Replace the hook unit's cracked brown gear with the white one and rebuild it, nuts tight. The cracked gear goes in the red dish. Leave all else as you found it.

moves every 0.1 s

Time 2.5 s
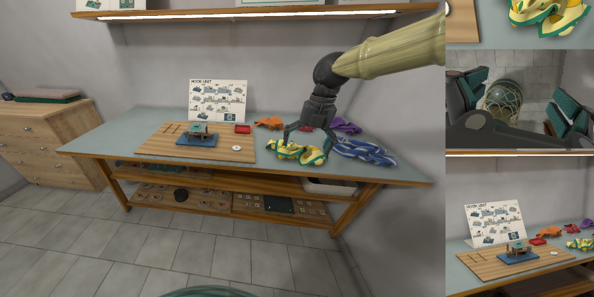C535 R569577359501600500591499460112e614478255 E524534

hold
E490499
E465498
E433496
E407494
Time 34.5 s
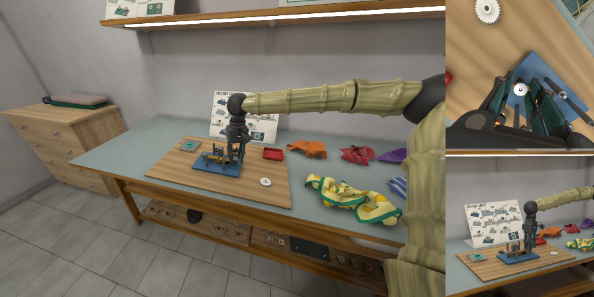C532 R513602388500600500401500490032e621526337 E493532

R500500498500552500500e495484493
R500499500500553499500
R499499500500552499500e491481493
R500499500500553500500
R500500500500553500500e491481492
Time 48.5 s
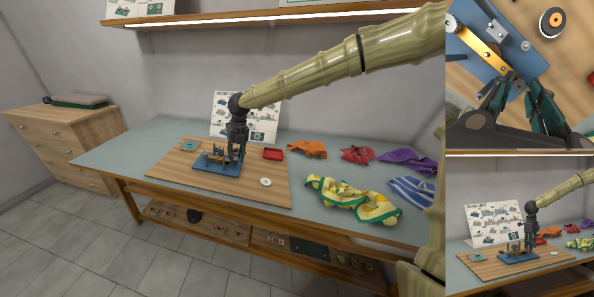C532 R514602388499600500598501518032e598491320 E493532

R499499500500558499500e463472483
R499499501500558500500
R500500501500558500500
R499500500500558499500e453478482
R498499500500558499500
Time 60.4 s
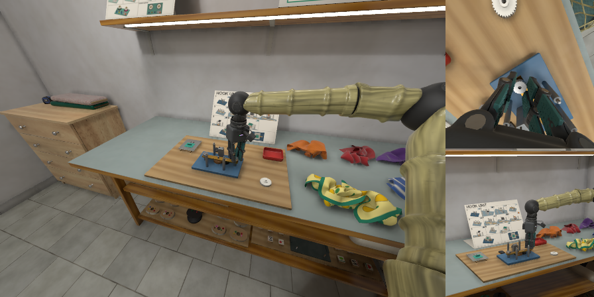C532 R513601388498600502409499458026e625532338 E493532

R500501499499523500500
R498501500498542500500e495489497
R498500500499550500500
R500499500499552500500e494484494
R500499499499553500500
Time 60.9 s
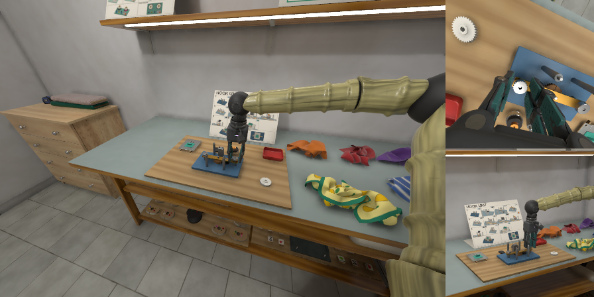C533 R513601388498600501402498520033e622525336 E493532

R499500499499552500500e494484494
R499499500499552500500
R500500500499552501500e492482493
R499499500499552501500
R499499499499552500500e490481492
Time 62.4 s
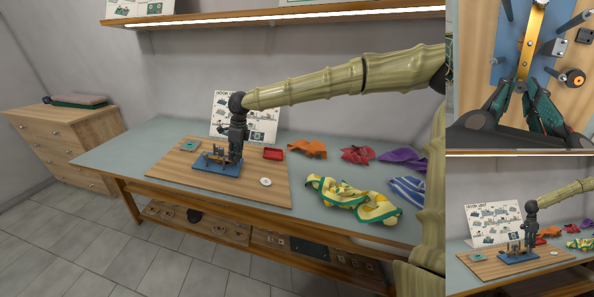C533 R513601388498600501524500597022e614509329 E493532

R500500499501445499500
R500500499501445499500e512523510
R500500499502446500500
R500500499501447500500
R500500499501448500500e509519507
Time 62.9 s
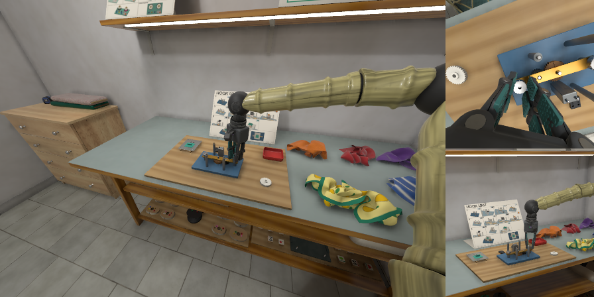C533 R513601388498600501430498571022e620521334 E493532

R500500499501448500500
R500500499501448500500e507519507
R500500499501448500500
R501500499501453500500
R501500499501472500500e504510503
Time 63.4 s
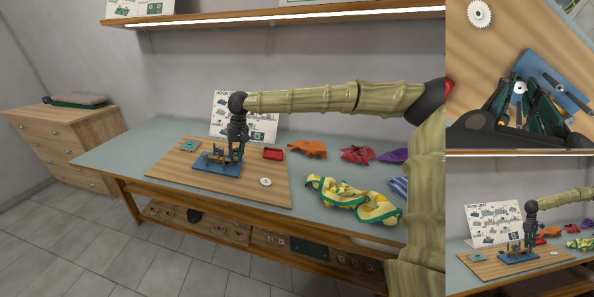C533 R513601388498600501401498483022e623529337 E493532

hold
R501500499500498500500
hold
hold
R501499499500501500505
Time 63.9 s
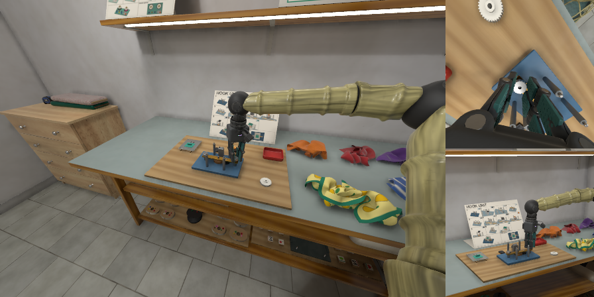C532 R513601388498600501403499475022e624531338 E493532

R501497499500500500500
R501495499
R500499499
hold
hold
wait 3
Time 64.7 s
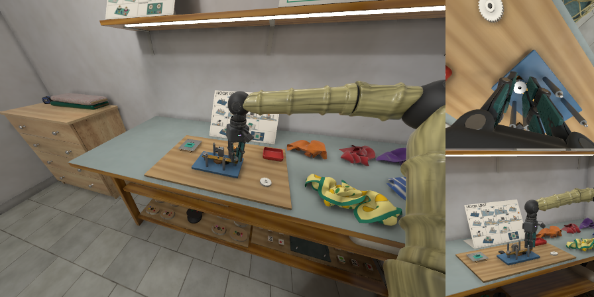C533 R513601388498600501403499474022e624531338 E493532

R501500499500501500510
R501501499500504500500
R500501500499523500500
R499500500499542500500e496488496
R499499500499551500500
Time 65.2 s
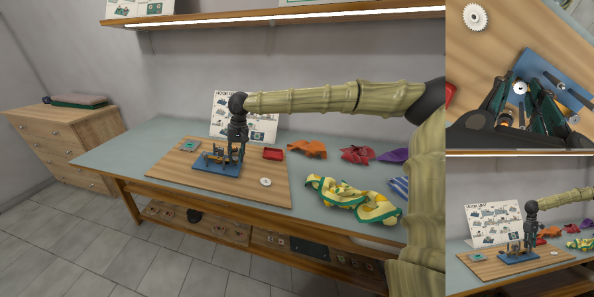C533 R513601388498600501400498508033e623528337 E493532

R500500499499553501500e495484493
R500499500499553500500
R499499500499553500500e493483493
R499499500499552500500
R500500500499552500500e492481492
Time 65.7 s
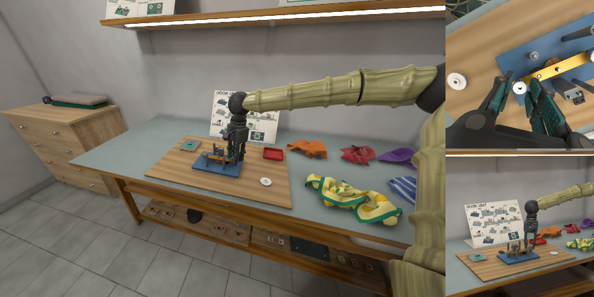C532 R513601388498600501453498588033e619518333 E493532

R500499500499553500500
R499499499499553500500e489480491
R499499499499553501500
R500500500499554501500e487478490
R499499500499555500500
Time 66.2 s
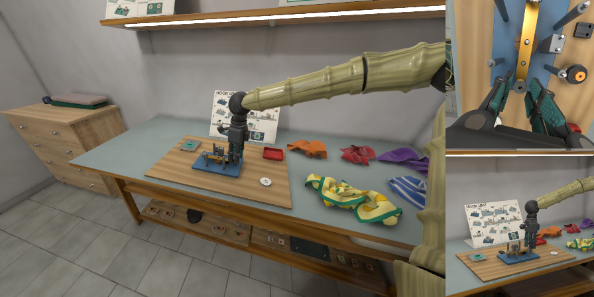C532 R513601388498600501541500591033e613506328 E493532

R498499500499556500500e480475488
R499499500499555500500
R500500501499556500500e476474486
R499499500499557500500
R499499500499558500500e469472484
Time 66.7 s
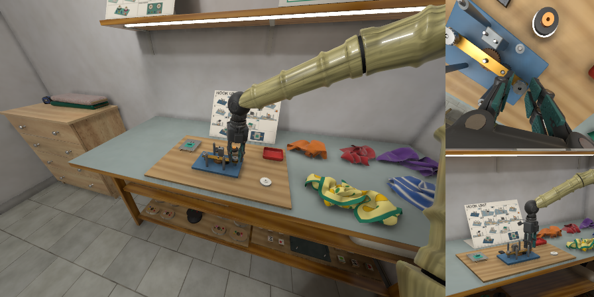C533 R513601388498600501600502496033e599491320 E493532

R499499500499558500500
R499500501499558501500e462473483
R499500501500558500500e460475482
R499499500499558500500
R499499500499556501484e455479482
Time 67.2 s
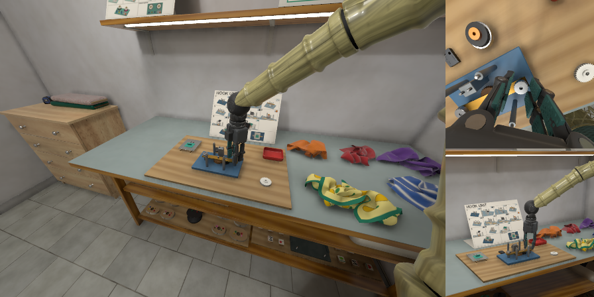C532 R513601389499600501540502408033e578477310 E493532

R499499501500538500500
R500500500
R500500502501482500500e517506506
R499500501501455500500
R499500501501443500500e548523519
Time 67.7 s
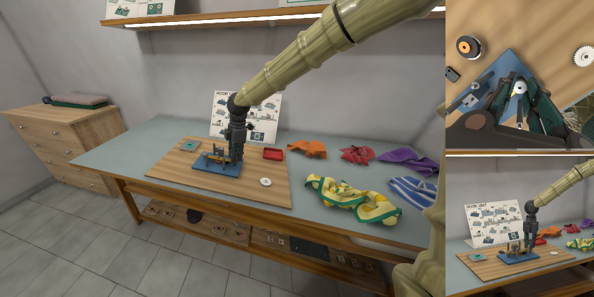C532 R513602388500600501527502404023e577477310 E493532

R499500501501440500500
R499500501501440501490e547529520
R499500501501440501500
R500500501501440501500e540532519
R499500500501440501500
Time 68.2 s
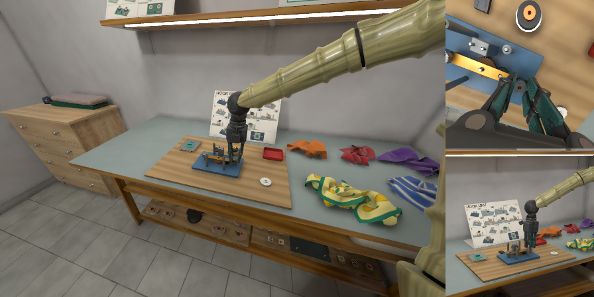C532 R513601388499600501600501492022e599491320 E493532

R500500500501441501500e532532517
R500499500501442500500
R500500500501444500500e524529514
R500500500502445500500
R500500500501445500500e518526512
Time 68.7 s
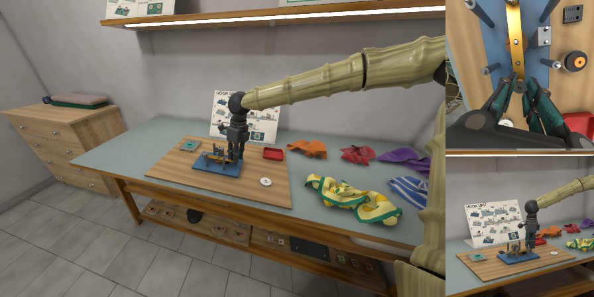C533 R513601388498600501553500585022e612506327 E493532

R500500500501446500500
R500500500501447500500e513523510
R500500499501447499500
R500500499501447499500e510521509
R500500499501447500500
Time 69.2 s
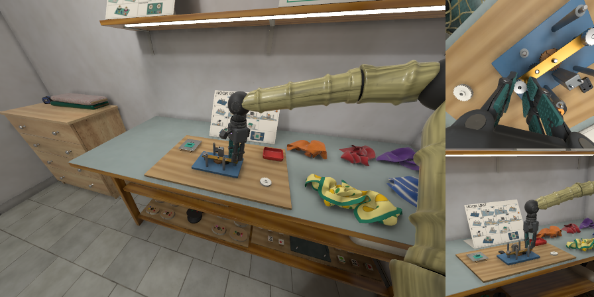C532 R513601388499600501456498590022e619518333 E493532

R500500499501447500500e509520508
R500500499501448500500
R500500499501447499500e506517507
R500500499501447499500
R500500499500448499500e505516506
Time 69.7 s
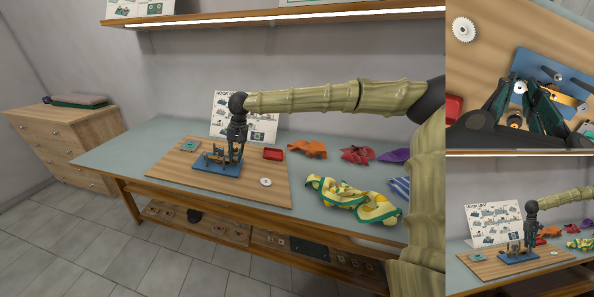C533 R513601388498600502401498510022e623528337 E493532

R500500499500461500500
R501500499500483500500
hold
R501500499500500499500
R501500499500500499504
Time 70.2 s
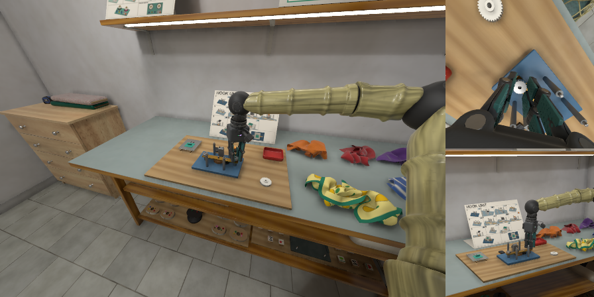C532 R513601388498600502403498475022e624531338 E493532

R501498499
R501496499
R501494499
R501494499
R500494499
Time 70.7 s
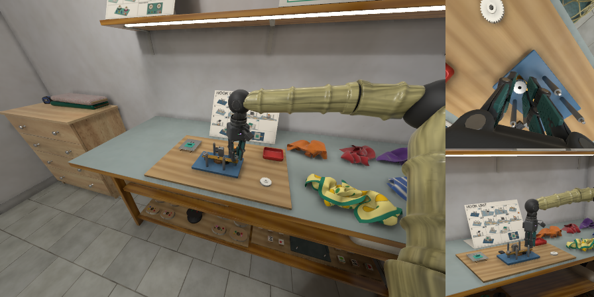C533 R513599388498600502403499474023e624530337 E493532

R500493499
R500494500500500500500
R500498500
hold
hold
